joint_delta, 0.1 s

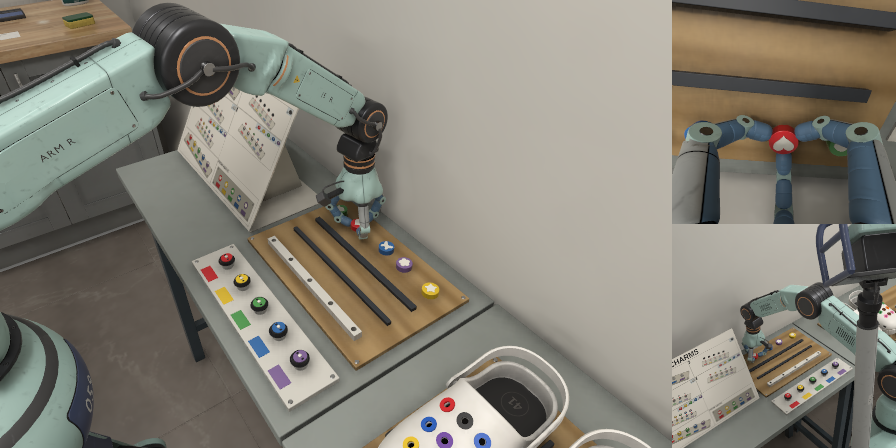R joints -15 60 61 -2 52 -58, 612 167 3, 0 0 -100, 28 96 0, 28, tips 0 -23 132, 19 11 132, -19 11 132. Torso joints 287. Base. Camera 240 -521 640, 33 71 -63, 90 -43 -2

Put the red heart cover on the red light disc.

R500484506500510500497i498499499m502499499
